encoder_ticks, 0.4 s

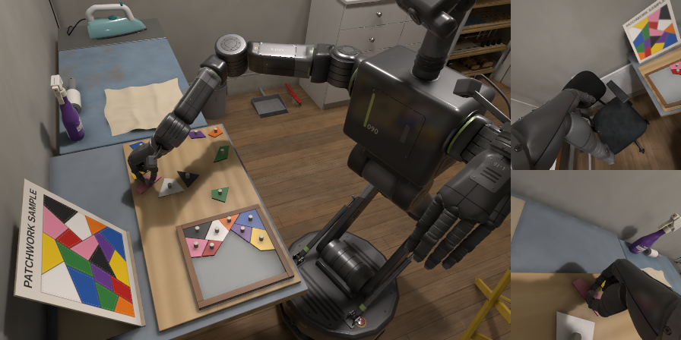R joints 93 49 -107 77 55 -70 91, 600 -409 36, 0 0 -100, 64 -77 0, 6, tips 15 31 124, 16 60 126, 6 44 74, -10 40 66, -21 39 60. L joints 121 63 -68 113 92 -105 50, 390 280 396, 0 0 -100, -100 0 0, 96, tips 15 12 123, 21 -106 124, 4 -106 125, -13 -107 122, -28 -104 102. Torso joints 282. Camera 810 354 819, -45 -55 -71, -80 60 5
3106,2605,830,2928,2677,1257,3078,6,15,31,124,16,60,126,6,44,74,-10,40,66,-21,39,60,3424,2760,1278,3333,3092,854,2615,96,15,12,123,21,-106,124,4,-106,125,-13,-107,122,-28,-104,102,282

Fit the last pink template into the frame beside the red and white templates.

3103,2604,830,2927,2674,1259,3081,0,15,36,123,17,51,124,6,44,73,-10,40,65,-21,39,59,3424,2760,1278,3333,3092,854,2615,96,15,12,123,21,-106,124,4,-106,125,-13,-107,122,-28,-104,102,282
